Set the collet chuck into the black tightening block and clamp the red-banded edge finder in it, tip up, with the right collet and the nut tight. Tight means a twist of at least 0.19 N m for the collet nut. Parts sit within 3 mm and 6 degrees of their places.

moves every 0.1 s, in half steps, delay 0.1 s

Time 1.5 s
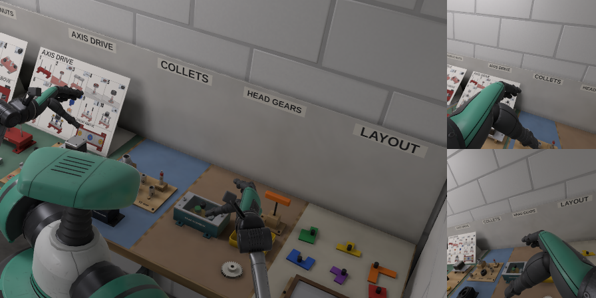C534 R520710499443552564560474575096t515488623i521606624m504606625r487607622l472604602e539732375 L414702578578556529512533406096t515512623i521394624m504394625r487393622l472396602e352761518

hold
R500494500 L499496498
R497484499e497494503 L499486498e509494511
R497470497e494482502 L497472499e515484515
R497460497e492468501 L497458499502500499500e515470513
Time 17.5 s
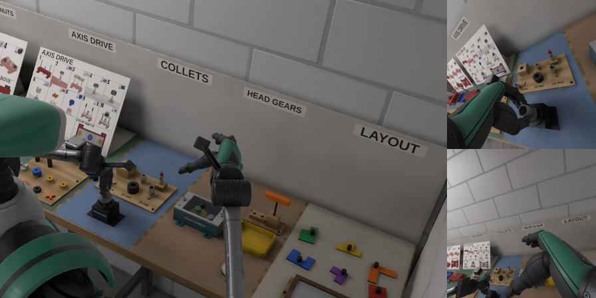C534 R502668485444553564560474575096t515488623i521606624m504606625r487607622l472604602e516694363 L436762559499600500498500400021t516472624i524435625m507436625r490457556l478458551e350704531

L499508498
L499508498
L500508500
L500506500
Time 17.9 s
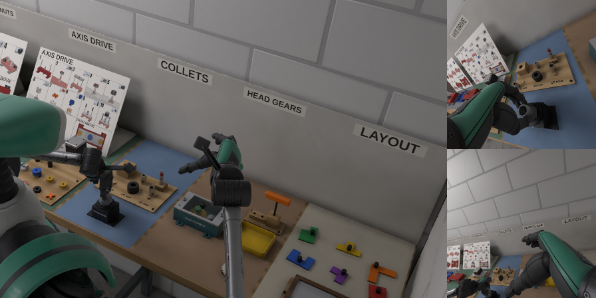C534 R502668485444553564560474575096t515488623i521606624m504606625r487607622l472604602e516694363 L436764559499600500499500400021t516472624i524435625m507436625r490457556l478458551e350705531

L500506500
L500506500
L499506498
L499506498
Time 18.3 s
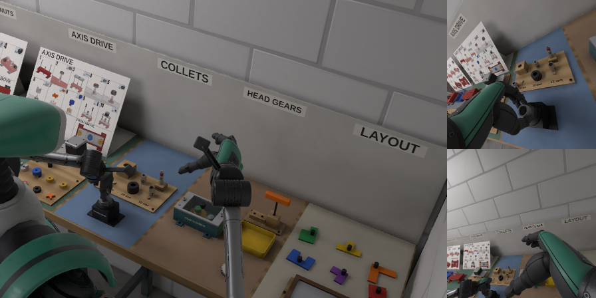C534 R502668485444553564560474575096t515488623i521606624m504606625r487607622l472604602e516694363 L436766559499600500498500400021t516471624i524435625m507436625r490457556l478458551e350706530

L499506498
L499506498
L499504498
L499504498
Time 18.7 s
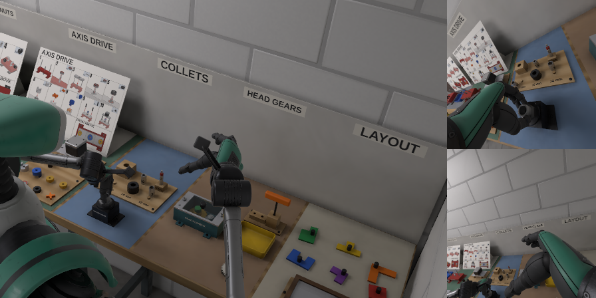C534 R502668485444553564560474575096t515488623i521606624m504606625r487607622l472604602e516694363 L436767559499600500498500400021t516471624i524435625m507435626r490457556l478458551e350707530

hold
L499498498t500489497
hold
hold
hold
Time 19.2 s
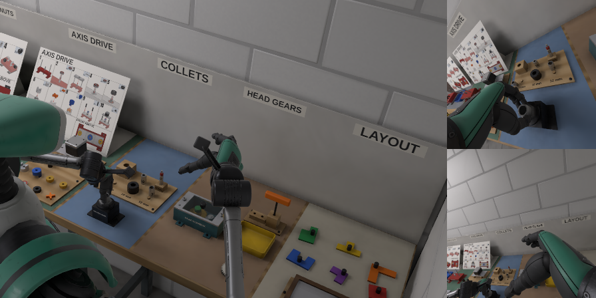C534 R502668485444553564560474575096t515488623i521606624m504606625r487607622l472604602e515694363 L436767559499600500498500400021t516471624i524434625m507435626r490457556l478458551e350707530

L499498498
hold
L499500498t500493498i499504499m500504498
Lt500499500i500501500m500501500
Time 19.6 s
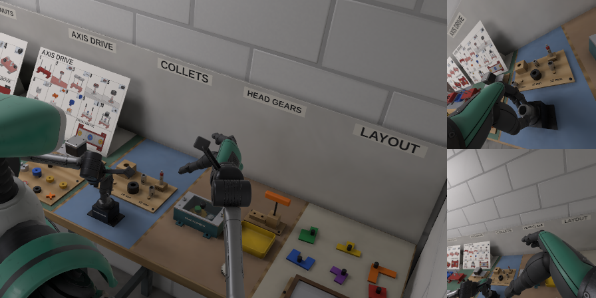C534 R502668485444553564560474575096t515488623i521606624m504606625r487607622l472604602e516694363 L436767559499600500498500400021t516471624i524434625m507435626r490457556l478458551e350707530

L499498498t500501500i500499500m500499500
Lt500502500i500499500m500499500
Lt500502500i500498500m500498500
Lt500503500i500498500m500498500
Lt500506500i500494500m500493500r500501502l500501502
Lt499505500m500495499r500503504l500501503
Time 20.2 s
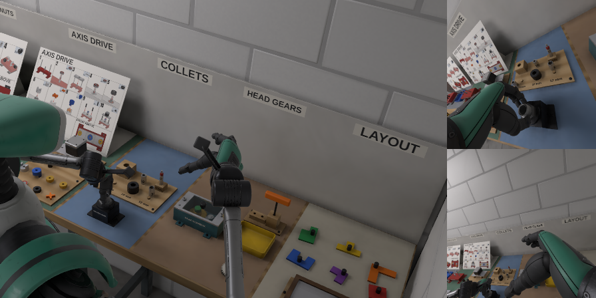C534 R502668485444553564560473575096t515488623i521606624m504606625r487607622l472604602e516694363 L435767559499600500498500400027t516474624i524431625m507432626r490457556l478458551e350707530

Lt499504500i499498500r500502506l501503504
Lr500501503l501501505
L500498500r500500502
L500496500r500500502l500500503
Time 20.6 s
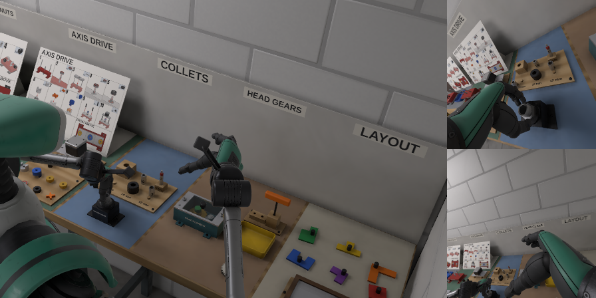C534 R502668485444553564560473575096t515488623i521606624m504606625r487607622l472604602e516694363 L435767559499600500498500400036t516479624i524427625m507427625r490460561l479461555e350707530

L500494500
L500488500r500500502l500500502
L500482500r500500502
L500476500r500500502
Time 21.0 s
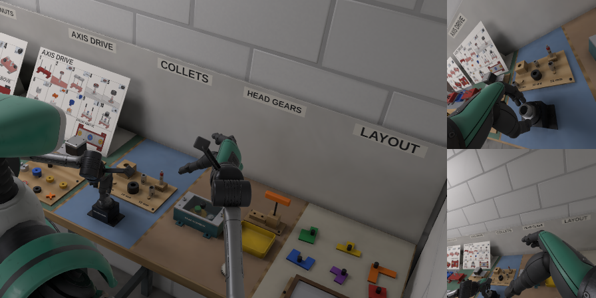C534 R502668485444553564560473575096t515488623i521606624m504606625r487607622l472604602e516694363 L435766559499600500498500400036t515479624i523428625m507427625r490460563l479461558e350706530

L498474505506500498500r500500502
L495472519518500490500
L492478532530500485500
L491486534536498482500
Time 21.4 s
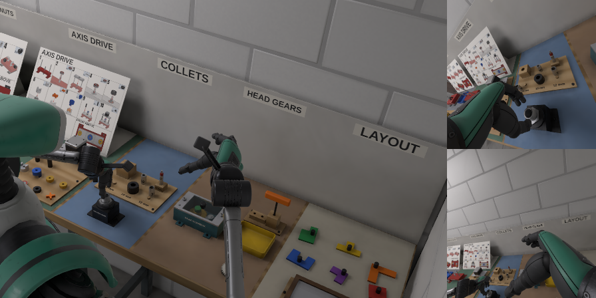C534 R502668485444552564560474575096t515488623i521606624m504606625r487607622l472604602e515694363 L435761561502600505499505400036t515479624i523428625m507427625r490460566l479461559e348703531

L490494533536498482500
L491496534534498483500
L490500537533498481500
L489502540535498480500
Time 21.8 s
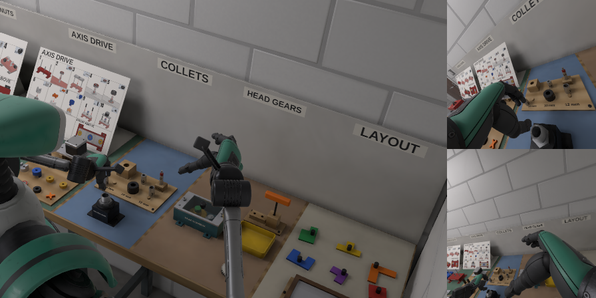C534 R502668485444553564560473575096t515488623i521606624m504606625r487607622l472604602e515694363 L434758569514594530502530405036t515479624i523428625m507427625r490460566l479461559e344700530

L489502544525498487500
L490502552501498497500
L492500558482496508500
L494502553469496514500
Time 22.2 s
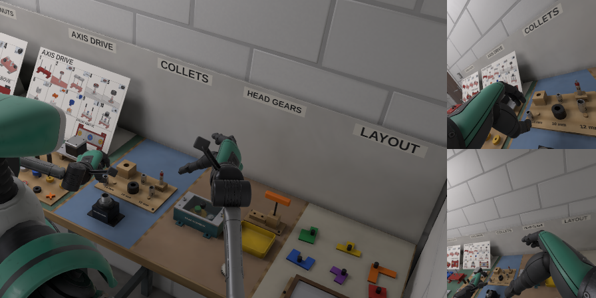C534 R502668485444553564560473575096t515488623i521606624m504606625r487607622l472604602e516694363 L432759579521587544507543410036t515479624i523428625m507427625r490460566l479461559e343699530

L496504545465498515500
L495504544465498515500
L495508544466498517500
L495516544464498518500
